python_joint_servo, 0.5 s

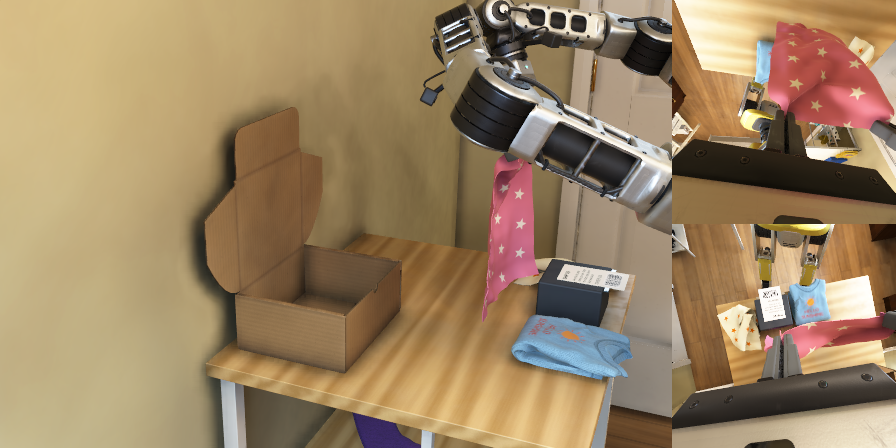R joints 117 1 -100 52 -42 115 -142, 419 1 330, -44 -1 -90, -30 94 14, 2. L joints 122 41 -100 91 141 -102 72, 371 149 330, -37 -25 -90, 30 -94 14, 2. Torso joints 360. Base. Camera -257 1237 652, 64 -69 -34, -74 -68 0
right.servo_j([2.034, 0.011, -1.743, 0.902, -0.728, 2.004, -2.480])
right.gripper.move(0.002)
left.servo_j([2.126, 0.724, -1.742, 1.591, 2.458, -1.788, 1.250])
left.gripper.move(0.002)
torso.move(0.360)
base.move(0.000, 0.000, 0.000)

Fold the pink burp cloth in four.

right.servo_j([2.022, 0.029, -1.744, 0.942, -0.736, 1.976, -2.473])
right.gripper.move(0.000)
left.servo_j([2.116, 0.733, -1.746, 1.618, 2.436, -1.765, 1.251])
left.gripper.move(0.001)
